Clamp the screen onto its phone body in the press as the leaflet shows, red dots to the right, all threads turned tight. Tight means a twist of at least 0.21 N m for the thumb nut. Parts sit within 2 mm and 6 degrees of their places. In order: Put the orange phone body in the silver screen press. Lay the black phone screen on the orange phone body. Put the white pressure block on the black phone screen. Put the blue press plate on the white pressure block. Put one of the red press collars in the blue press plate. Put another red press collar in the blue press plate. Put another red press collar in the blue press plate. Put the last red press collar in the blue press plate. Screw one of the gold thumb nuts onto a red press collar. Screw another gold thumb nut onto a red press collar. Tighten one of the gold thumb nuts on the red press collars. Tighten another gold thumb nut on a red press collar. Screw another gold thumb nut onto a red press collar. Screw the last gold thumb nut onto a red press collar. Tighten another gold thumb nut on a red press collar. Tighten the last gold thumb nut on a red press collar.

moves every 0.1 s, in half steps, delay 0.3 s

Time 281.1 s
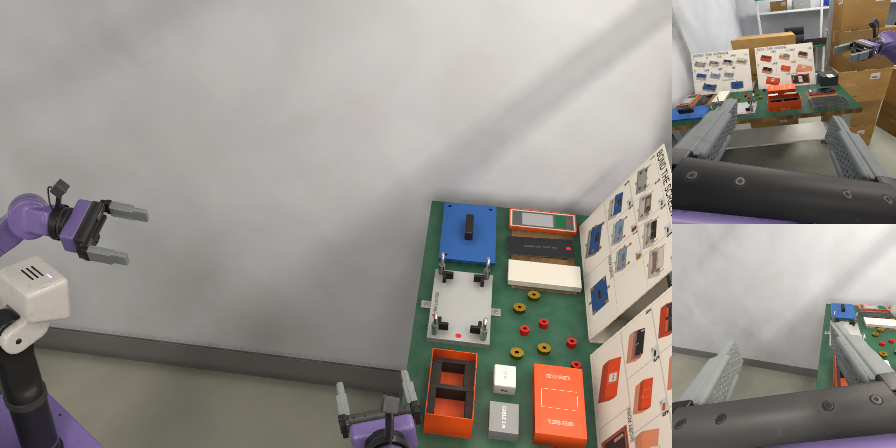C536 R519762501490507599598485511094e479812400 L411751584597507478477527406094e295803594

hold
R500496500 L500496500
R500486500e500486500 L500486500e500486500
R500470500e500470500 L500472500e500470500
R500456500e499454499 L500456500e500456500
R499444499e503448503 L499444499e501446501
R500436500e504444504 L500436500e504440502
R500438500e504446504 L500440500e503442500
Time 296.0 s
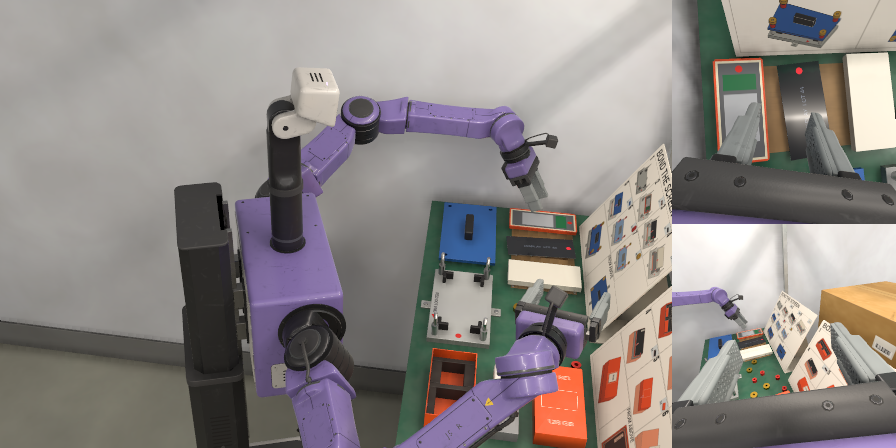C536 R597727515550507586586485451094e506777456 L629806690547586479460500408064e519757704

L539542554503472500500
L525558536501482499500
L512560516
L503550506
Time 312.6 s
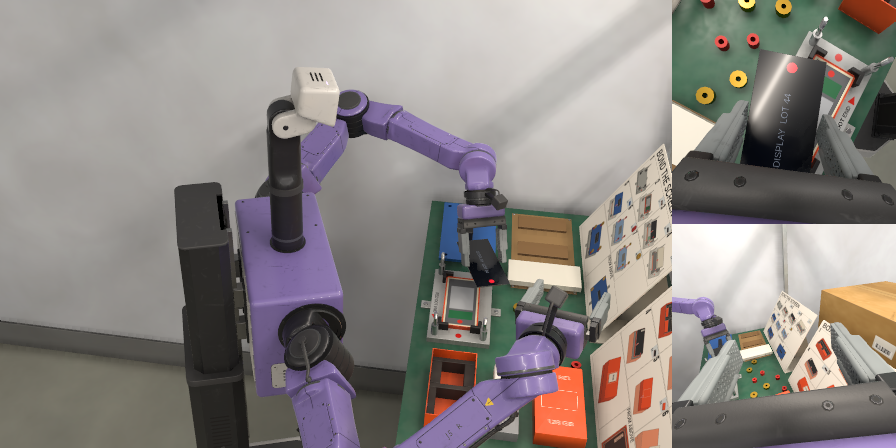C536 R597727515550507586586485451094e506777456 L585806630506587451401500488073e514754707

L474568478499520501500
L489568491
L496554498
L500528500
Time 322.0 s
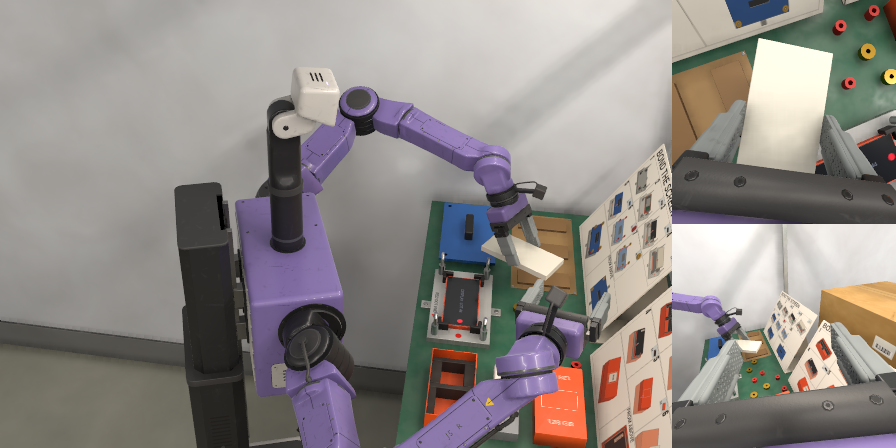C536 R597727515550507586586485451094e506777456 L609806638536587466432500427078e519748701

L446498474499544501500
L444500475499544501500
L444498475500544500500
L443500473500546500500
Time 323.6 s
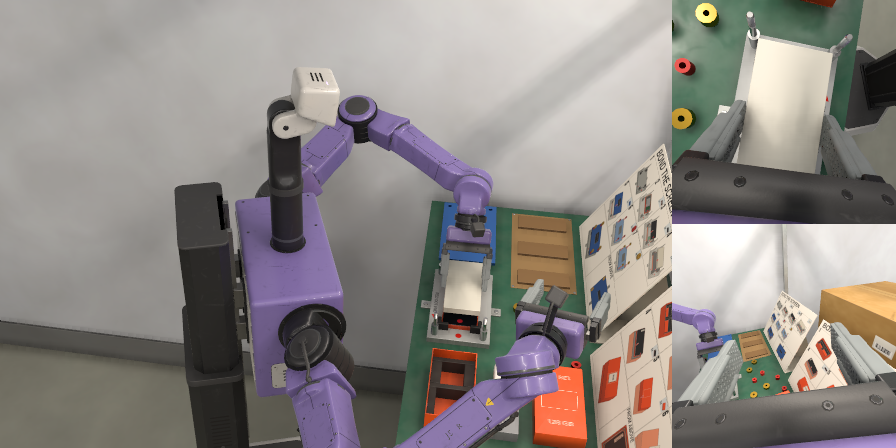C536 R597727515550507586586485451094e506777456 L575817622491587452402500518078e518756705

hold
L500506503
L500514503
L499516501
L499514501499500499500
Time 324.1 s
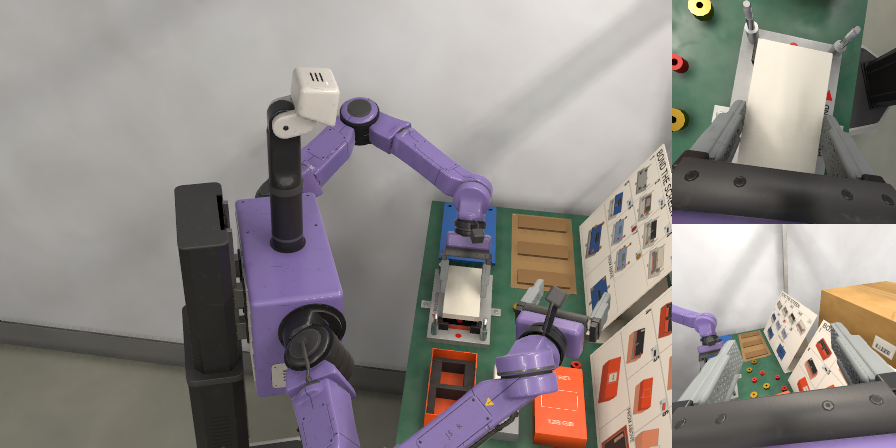C536 R597727515550507586586485451094e506777456 L575820622491587452402500518078e519758705

L499512501
L499514501
hold
hold
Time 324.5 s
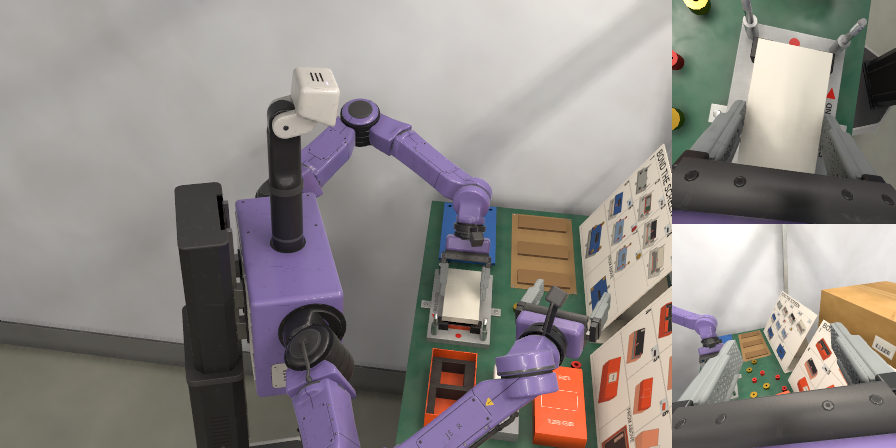C536 R597727515550507586586485451094e506777456 L575822622491587452402500518078e519759705

hold
hold
L500500500500500500516
hold
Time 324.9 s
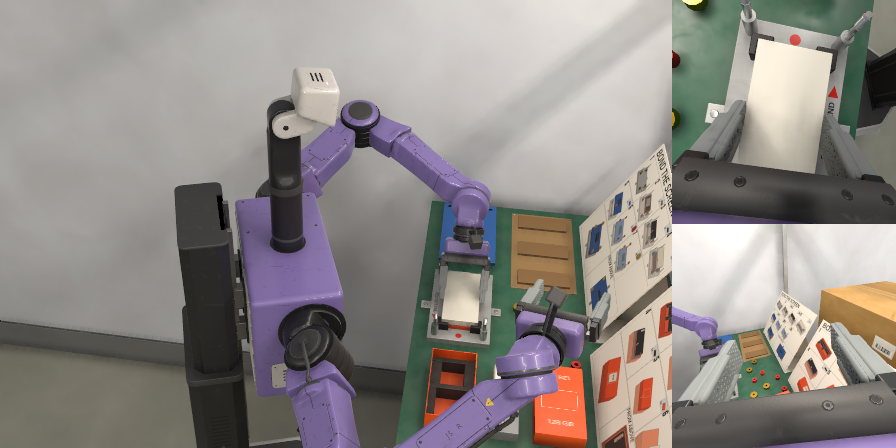C536 R597727515550507586586485451094e506777456 L574824622491587451402500518078e519760705

hold
hold
hold
hold
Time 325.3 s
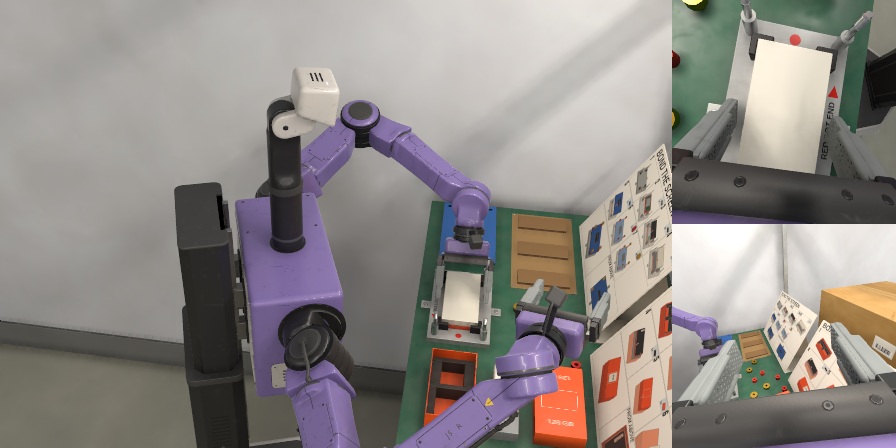C536 R597727515550507586586485451094e506777456 L575824622491587451402500518094e519760705

L500486500
L500468500
L500440503500498500500
L501422507500494500500
L506420524500484500500
L512434543500470500500
L515458557501462501500
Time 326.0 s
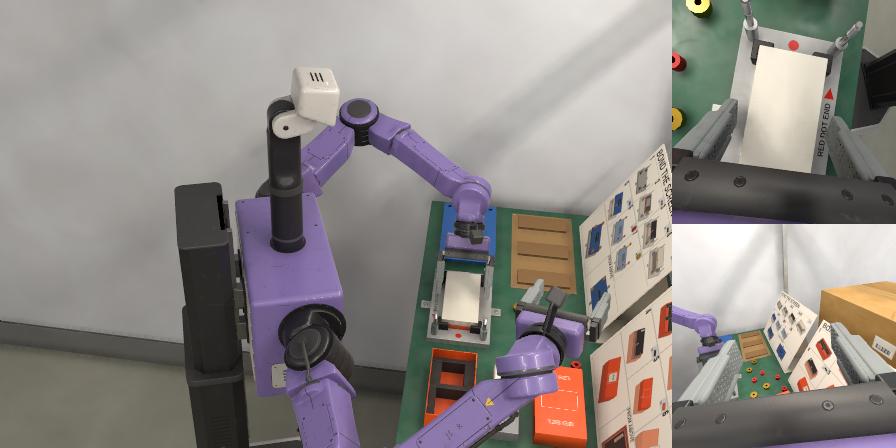C536 R597727515550507586586485451094e506777456 L575819622492587451402500517094e518758705

L516480564501458501500
L516494564501456501500
L516500564500456500500
L516502564500456500500
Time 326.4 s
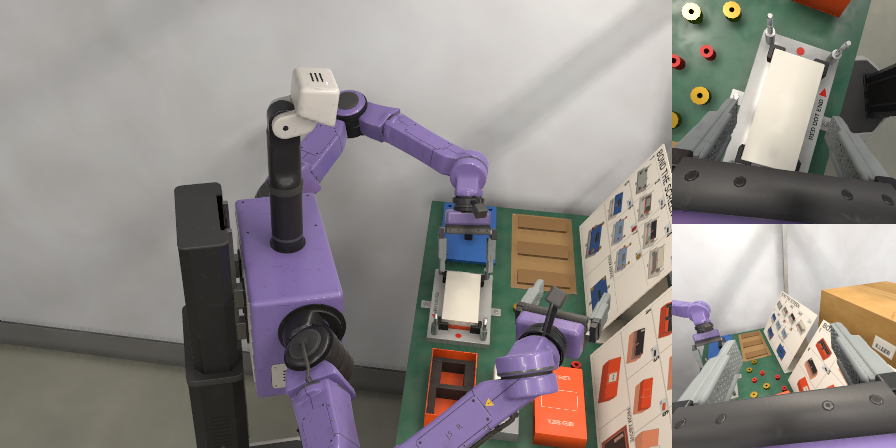C536 R597727515550507586586485451094e506777456 L576807628499587450400500502094e512754709

L517500566501456499500
L517500566501456501500
L517500566501456501500
L517500566501456501500
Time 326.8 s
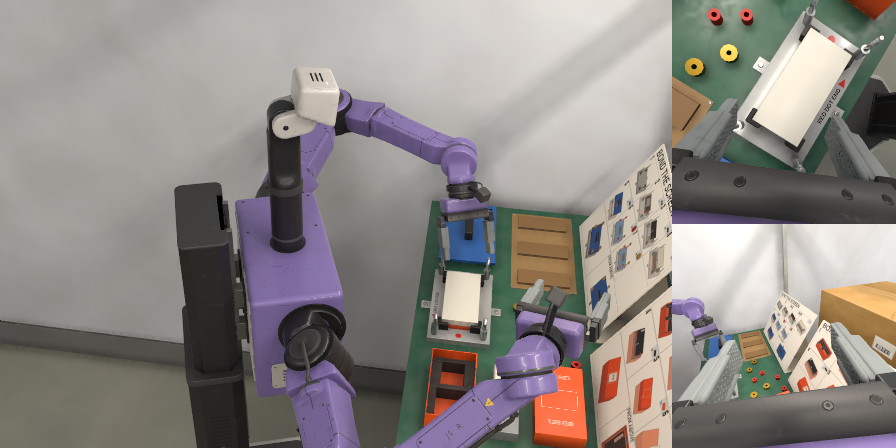C536 R597727515550507586586485451094e506777456 L579806640512587452403500475094e503756714

L516500567503458500500
L516500567503458500500
L514500569501456501500
L516500567500456500500
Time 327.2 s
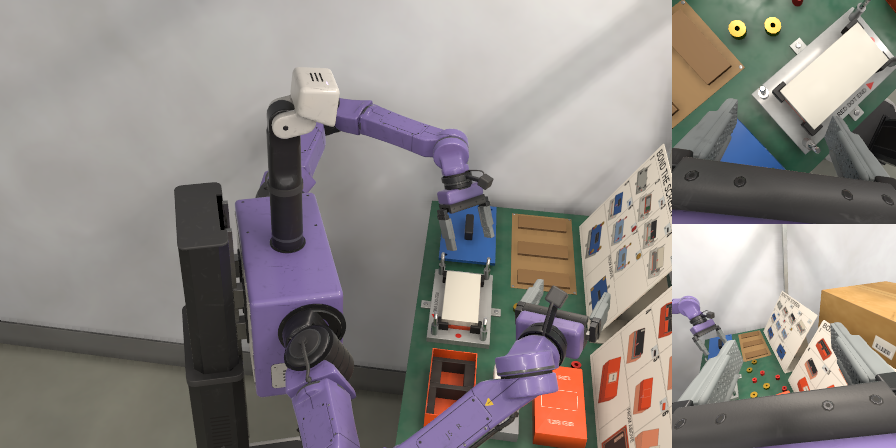C536 R597727515550507586586485451094e506777456 L582806652524587458414499449094e496758717

L514500569500456500500
L514500569503456500500
L514500569501456501500
L514502569501456501500
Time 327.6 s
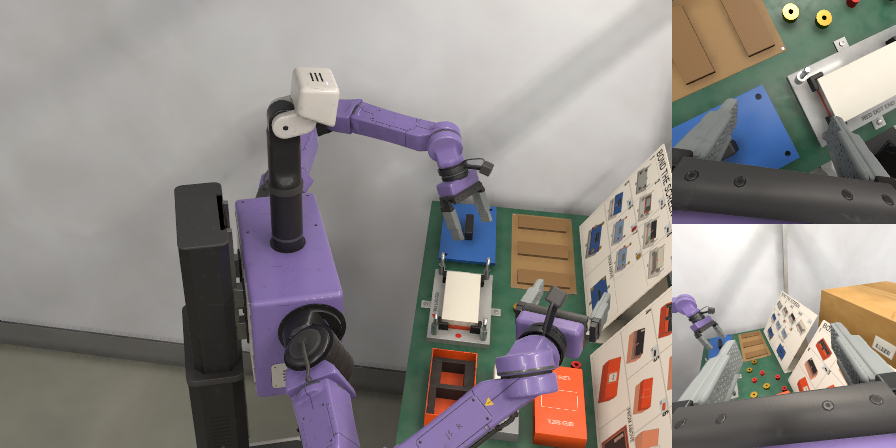C536 R597727515550507586586485451094e506777456 L585806664534588466431499428094e490761719

L515502570501456501500
L515504570503456500500
L513510567501458501500
L510532556500464500500
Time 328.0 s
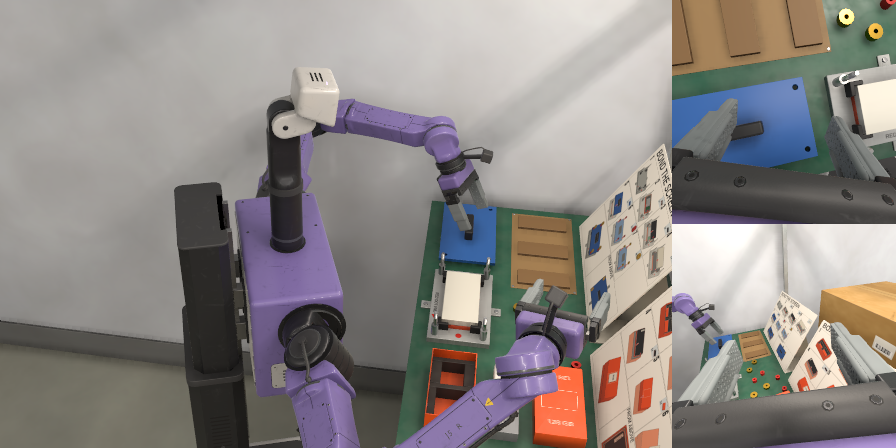C536 R597727515550507586586485451094e506777456 L588807676542588477453499412094e487762720

L507550543500472500500
L505556526
L502546511
L500528503
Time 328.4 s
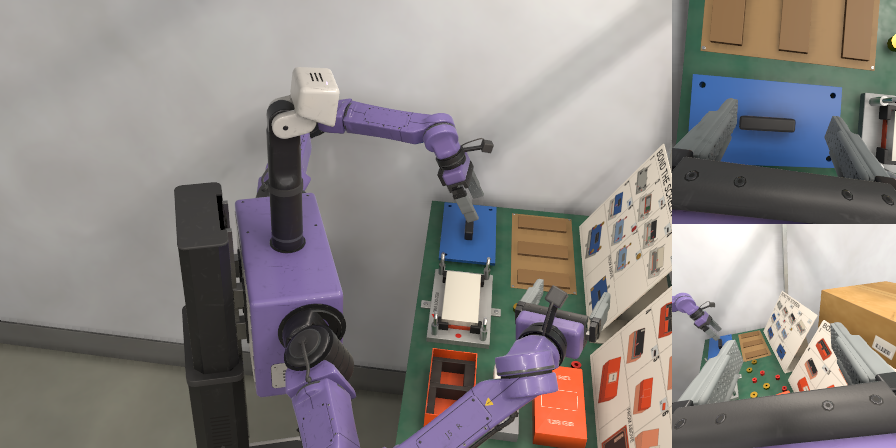C536 R597727515550507586586485451094e506777456 L590809688546588489477499403094e485764721

hold
hold
hold
L501510499500498500500
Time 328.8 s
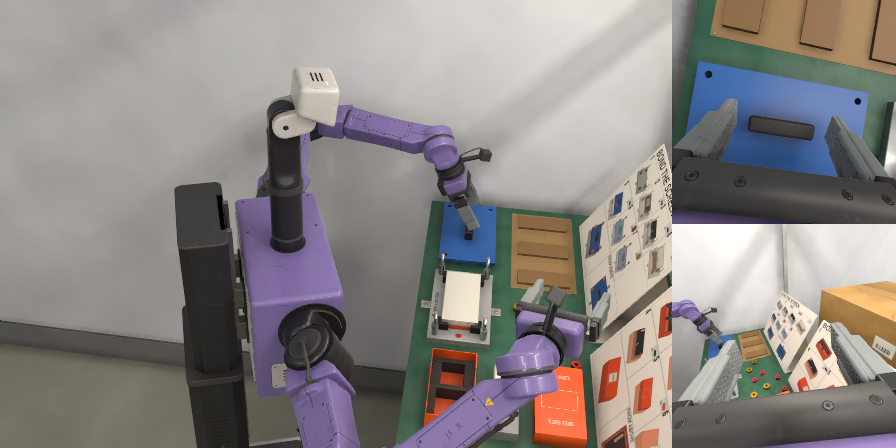C536 R597727515550507586586485451094e506777456 L591817692546588492483499401094e485766721

L503520497
L502532496
L500536497
L500536500
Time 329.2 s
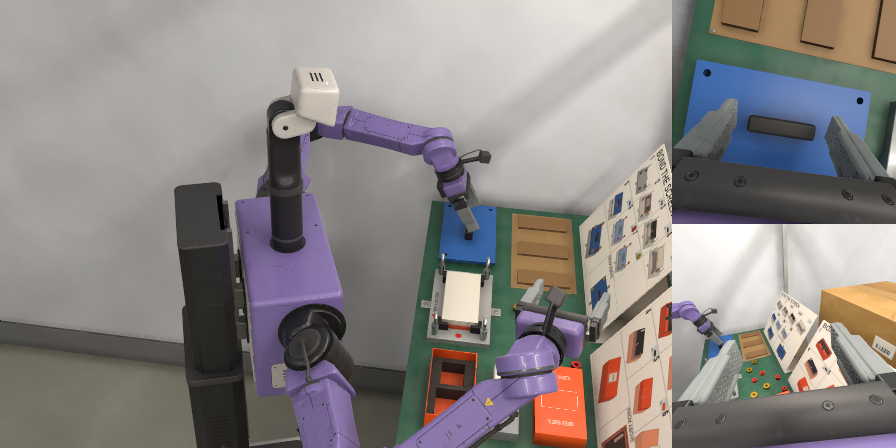C536 R597727515550507586586485451094e506777456 L591818691547588492484500401094e485766721

L499530501
hold
L500508500
hold
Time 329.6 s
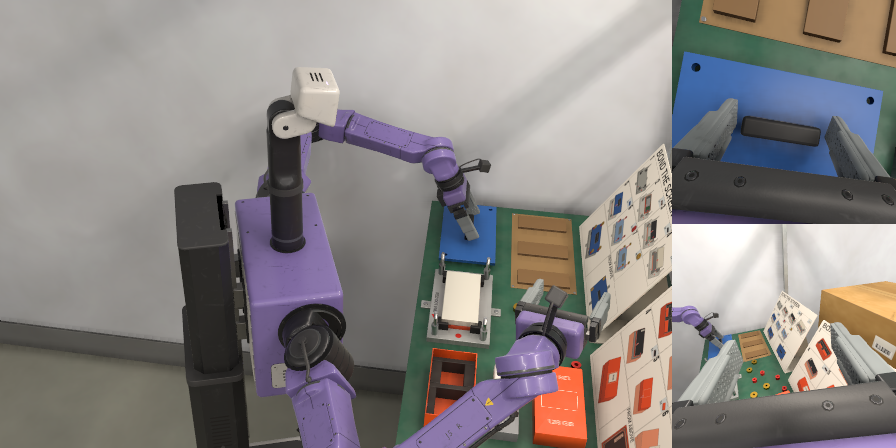C536 R597727515550507586586485451094e506777456 L591825691547588492484500401094e486767721

L500500500
hold
L500500500500500500460
L500500500500500500460
L500500500500500500460
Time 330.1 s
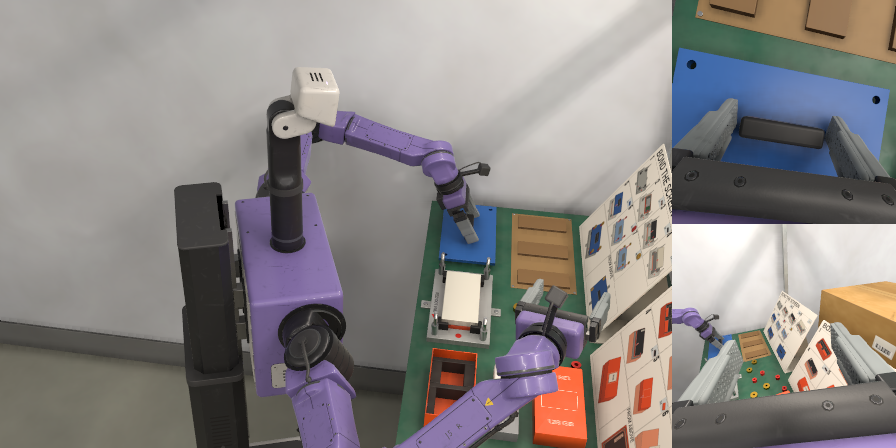C536 R597727515550507586586485451094e506777456 L591826691547588492484500401094e486767721

hold
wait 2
L500502500503500500490
L500500500500500500490
L500500500500500500490
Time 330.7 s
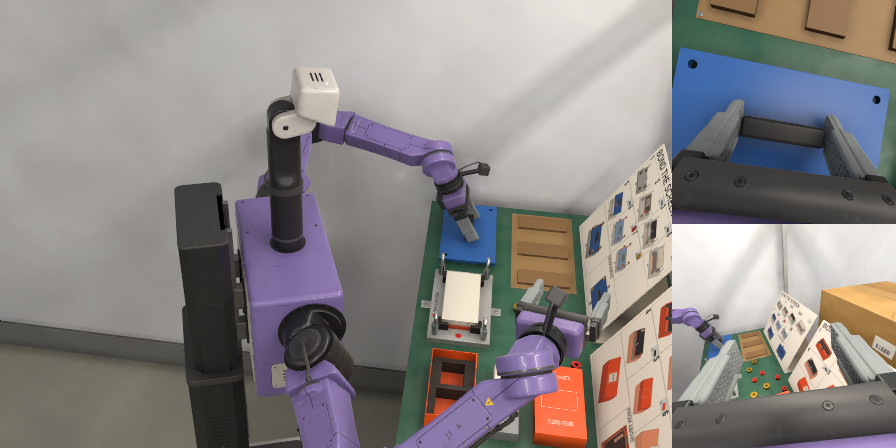C536 R597727515550507586586485451094e506777456 L591826691547588492484499401080e486767721

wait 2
L500486500
L500468500
L500438500
L500418497
L495400483
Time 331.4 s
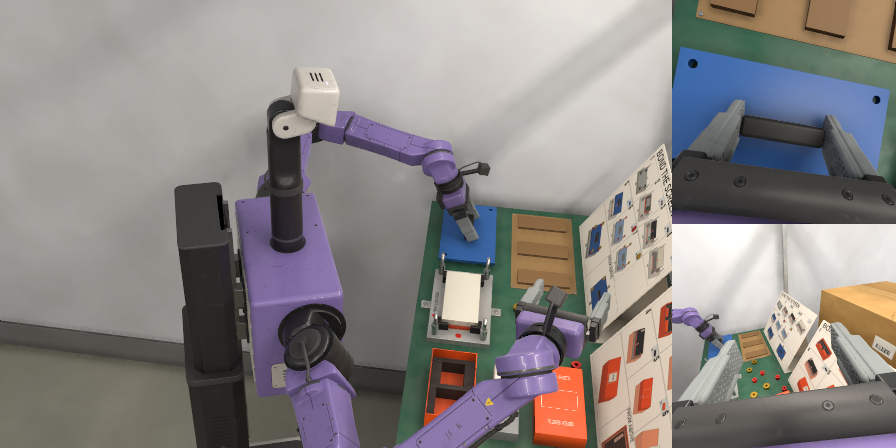C536 R597727515550507586586485451094e506777456 L591826691546588492484500401080e486767721

L489398464
L480424431
L474456404500502500500
L468484385
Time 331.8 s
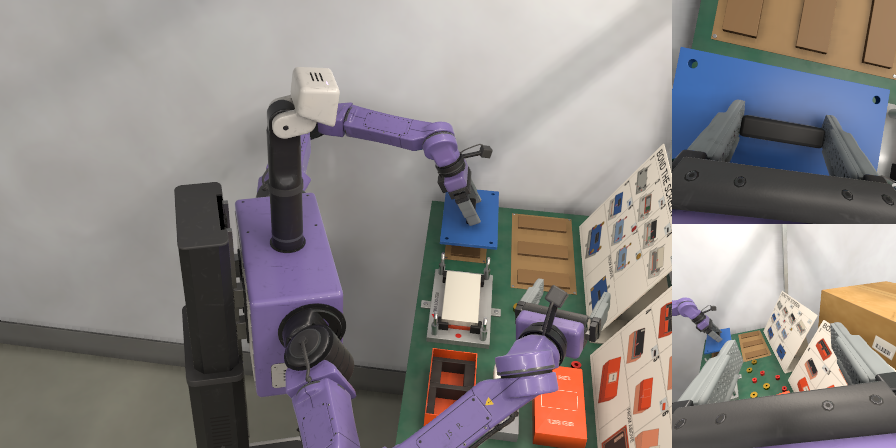C536 R597727515550507586586485451094e506777456 L590811690547588492484499401080e485764721

L467494381
L464498378
L466498380500502500500
L464498378
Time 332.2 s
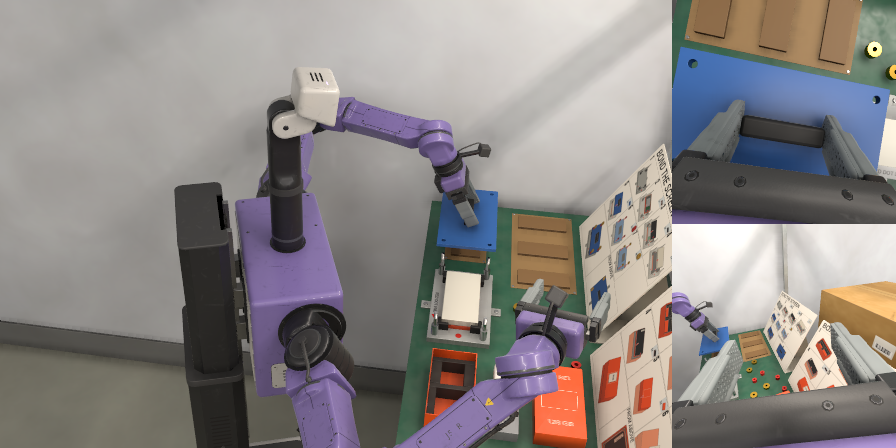C536 R597727515550507586586485451094e506777456 L586804673547588492484500401080e487760720

L466498380
L466498380
L465498382
L468498391
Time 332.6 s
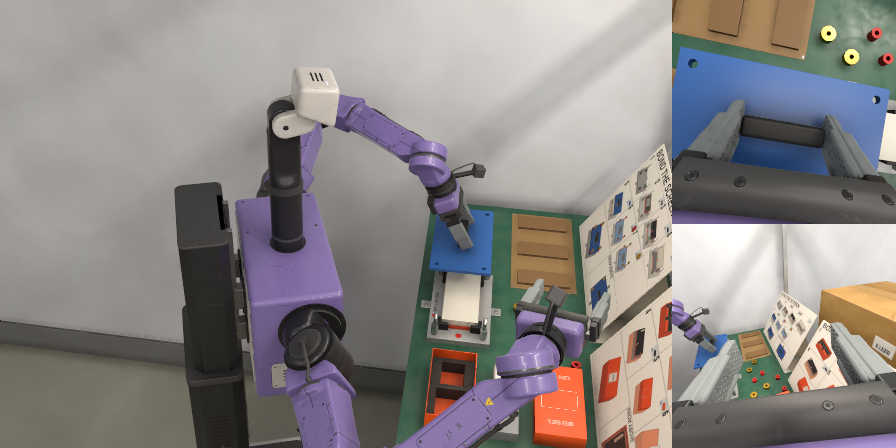C536 R597727515550507586586485451094e506777456 L580804651547588492484500401080e494753716

L473500405
L480508434
L488516460
L495514483
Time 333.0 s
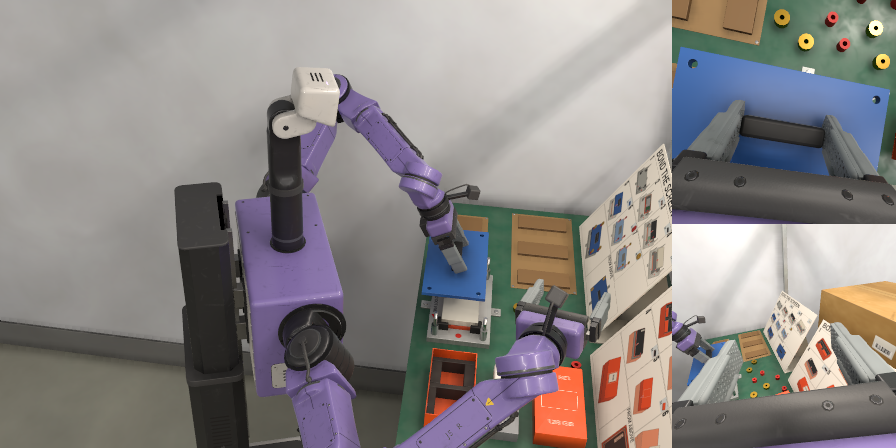C536 R597727515550507586586485451094e506777456 L574804631547588493484500401080e505744708

hold
L499500499500502500500
hold
hold
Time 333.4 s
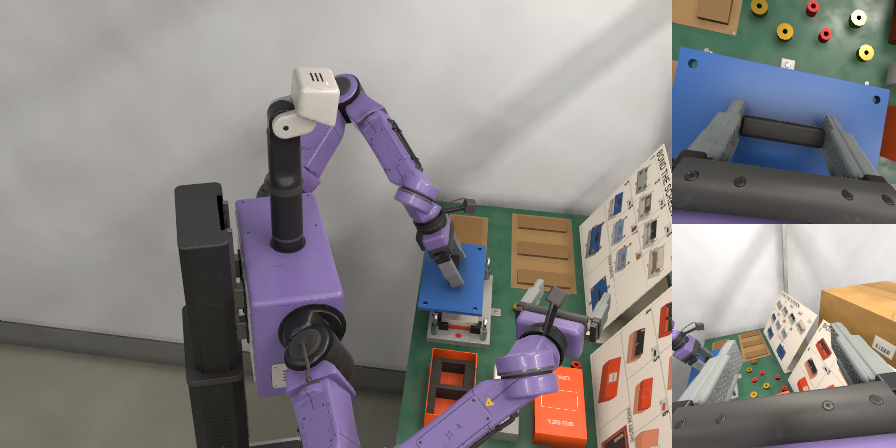C536 R597727515550507586586485451094e506777456 L572806624547588492483500401080e510742703

L513502499
L526504498500498500500
L533510497
L529512496
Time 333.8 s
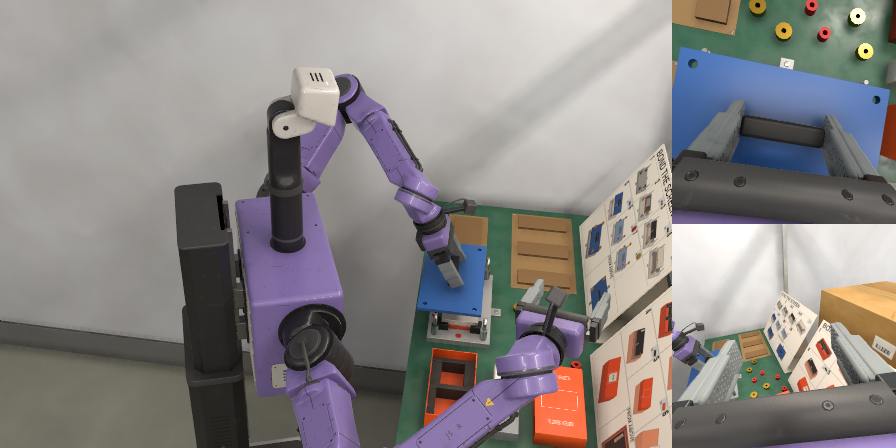C536 R597727515550507586586485451094e506777456 L572806624546588492482500402080e511742703

L519514497
L507512499
L501512501
L500510500
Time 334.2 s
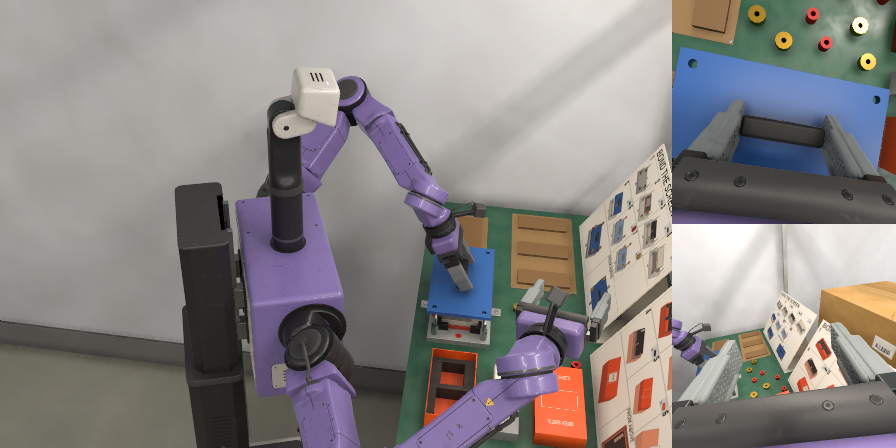C536 R598727515550507586586486451094e506777456 L577808623546588492483500401080e514742701

L500508500
hold
hold
hold
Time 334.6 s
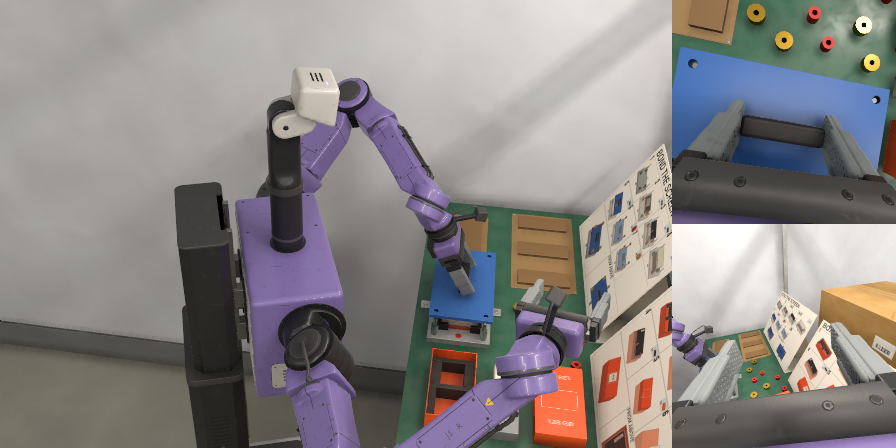C536 R597727515550507586586485451094e506777456 L578811623546588492483500401080e515743701

L497506500
L499516499
L499524499
L500528500
L499526501
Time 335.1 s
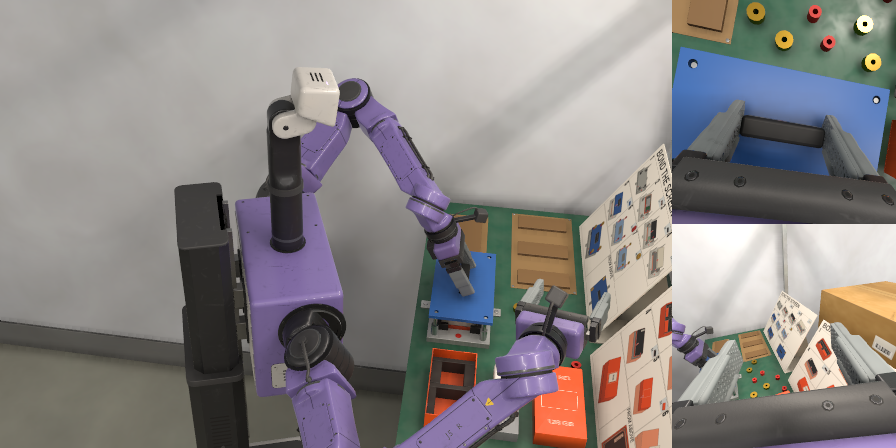C536 R597727515550507586586485451094e506777456 L578812623546588492483500401080e515743700

L499528501
L499526501
hold
hold
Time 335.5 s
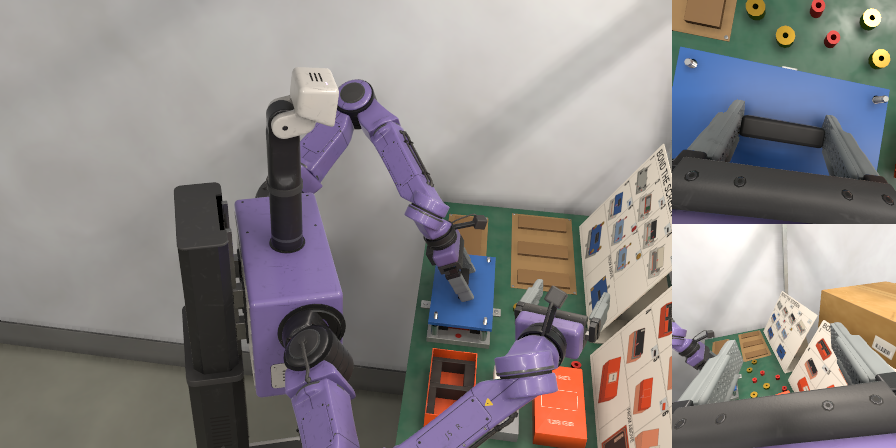C536 R597727515550507586586485451094e506777456 L578815623547588495483504401080e517743699

hold
L500498500503500500500
hold
hold
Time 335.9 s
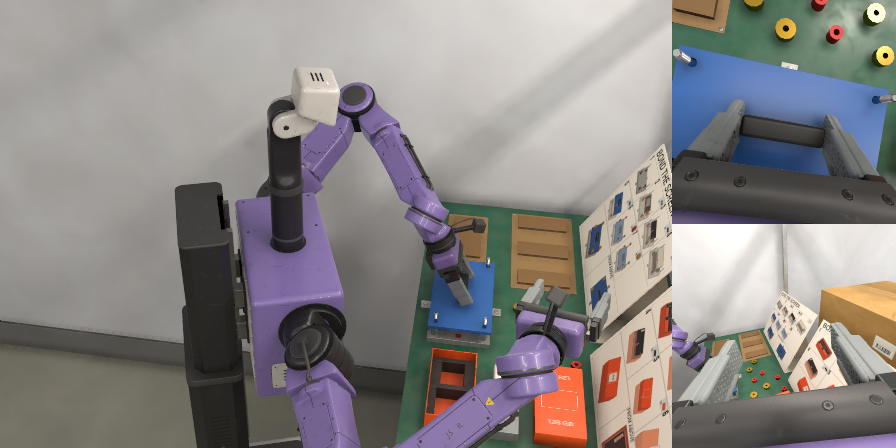C536 R598727516550507586586485451094e506777456 L578818623547588491484499401080e517746701

L500500500503500500514
hold
hold
hold
